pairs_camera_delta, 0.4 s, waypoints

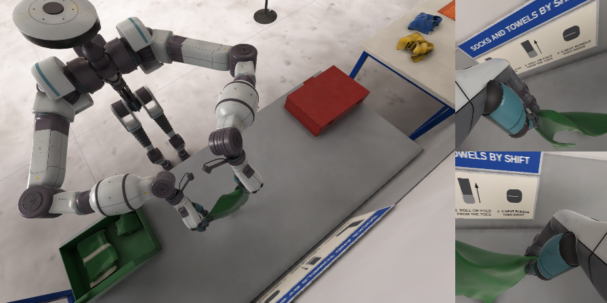R -82 284 921, 51 34 79, 23 84 -50, 0, tips 19 48 154, 31 63 155, 5 63 154. L 71 140 841, -1 40 92, -79 -56 24, 0, tips 21 -39 152, 30 -60 154, 5 -56 153. Base. Camera 1988, -7 -42 -90

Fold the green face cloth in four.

R: position x=-1 y=+5 z=-24 rotation rx=-2.8 ry=-6.9 rz=-3.2 thumb thumb_x=+7 thumb_y=+36 thumb_z=-15 index index_x=-2 index_y=-22 index_z=-10 middle middle_x=+1 middle_y=-11 middle_z=-5 | L: position x=+9 y=+7 z=+11 rotation rx=-2.1 ry=+4.0 rz=+4.0 thumb thumb_x=+4 thumb_y=-29 thumb_z=-11 index index_x=-1 index_y=+20 index_z=-10 middle middle_x=+2 middle_y=+6 middle_z=-3 | base forward=+0 left=+0 turn_left=+0.0
